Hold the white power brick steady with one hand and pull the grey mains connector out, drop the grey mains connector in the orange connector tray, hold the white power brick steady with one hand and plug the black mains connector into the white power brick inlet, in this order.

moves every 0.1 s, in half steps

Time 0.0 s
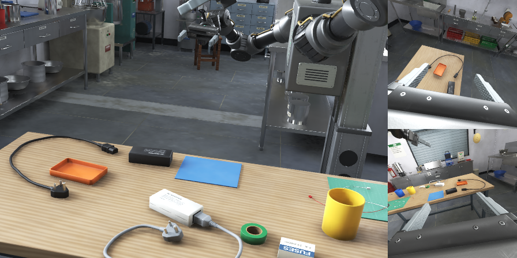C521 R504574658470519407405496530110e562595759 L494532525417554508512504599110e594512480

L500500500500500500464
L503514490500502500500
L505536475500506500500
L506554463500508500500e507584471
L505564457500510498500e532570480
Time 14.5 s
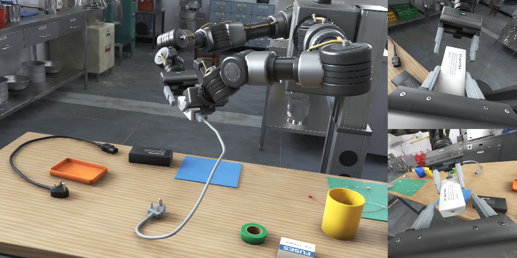C521 R502603562533536413406504466085e526571668 L505604554473557578594500533055e580549472

R513512472e504496479
R505506489e501500492 Le502504500
R502500498e498502498
Re496502500
R500498500500500500460
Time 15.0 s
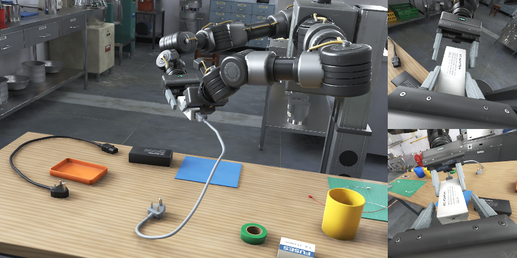C521 R503604560533536413406503466085e526571665 L505604555473557578594500533055e580550472

R500500502500500500460
R500498502500500500460
R500498502500500500460
R500500500500500500460
R500500500500500500460 L502498502500502500500
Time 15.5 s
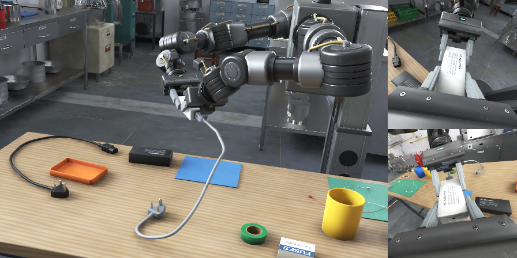C521 R503604560533536413406504466055e526570665 L505604554473557577594500534055e580550472

R500500500500500500490
R500500500500500500490
R500500500500500500490
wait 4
L502498502500502500514
L502498502500502500513
hold
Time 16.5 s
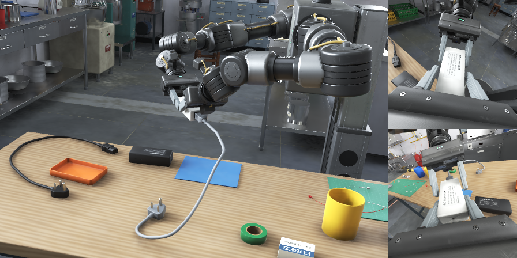C521 R503605560533537413406504466055e527570665 L505603555473557578594500533069e580550472

hold
L503500492
L510500477502500500500
R502496502 L516502460502498498500
L520502447504498496500
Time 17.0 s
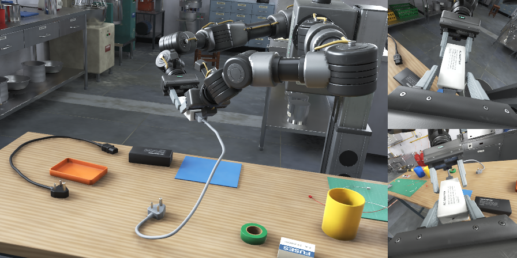C521 R503605560533537413406504466055e527570665 L507604550473557578594499533068e584549472

L518500448
L516500458502498498500
L511500473502498498500
hold
hold
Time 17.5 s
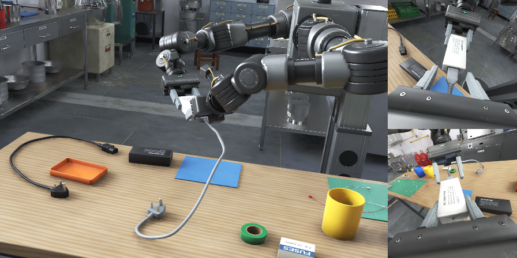C521 R503605560533537413406504466055e526570665 L510604540473555579594496535068e591548471

hold
L500500502502502500474
L502500502502502500460
L502500500502502500460
L502500500500500502460
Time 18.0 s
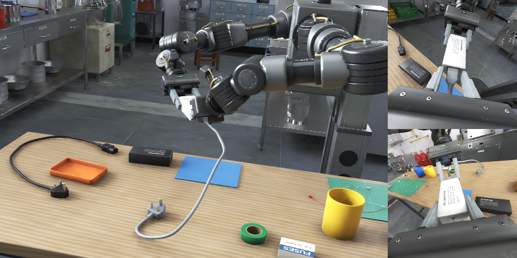C521 R503605560533537413406504466055e526570665 L510604540475555580594495533035e591548471

L500500502500500502465
L500498502500500500500
hold
L502500500
L505500489
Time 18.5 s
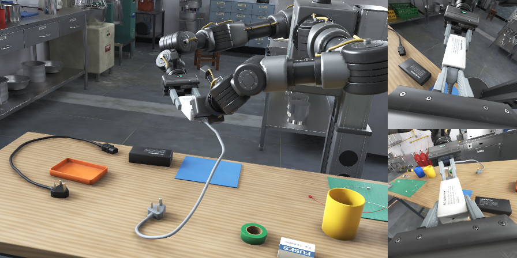C521 R503605560533537413406504466055e526570665 L511604540474554580594495534024e591548471

L510500479
R498498504 L513500468
L514502462
L517504452
L518504446
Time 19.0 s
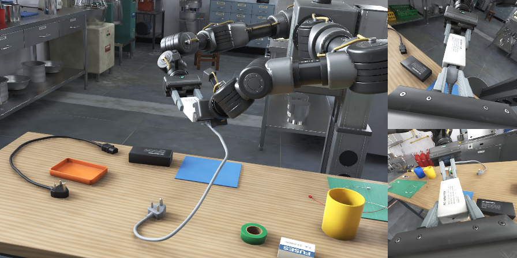C521 R504605558533537413406504466055e527570663 L513604534474553581594496533024e594547471

L512498462e516500502
L505498491
hold
hold
hold
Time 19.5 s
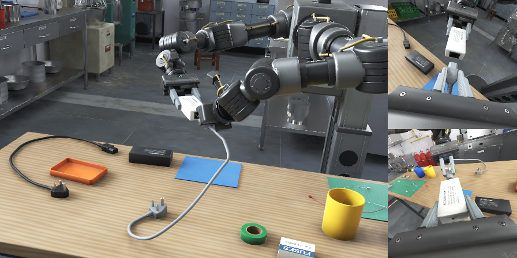C521 R503605560533537413406504466055e527570665 L514605529474554580594495534024e597547472

hold
hold
hold
L482500498498490500500
L463500494498480500500
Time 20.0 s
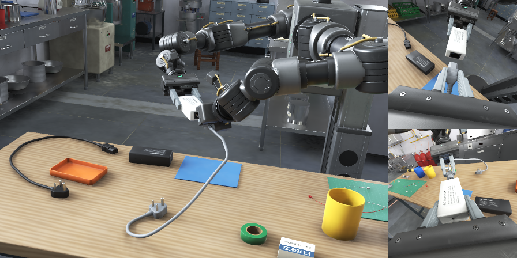C521 R503605560533537413406504466055e527570665 L513605529472555579593496536024e597547472

L449502492498472498500
L440502488498466498500
L436502489498462500500
L436502489496462500500
L436500489496462498500
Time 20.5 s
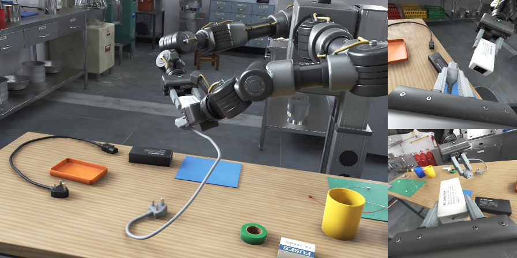C521 R503605560533537413406504466055e527570665 L497605526451557566578495562024e594548471

L434500487498462498500
L436502487498464498500
L438502487496464498500
L438500487496462498500
L438500487498462498500
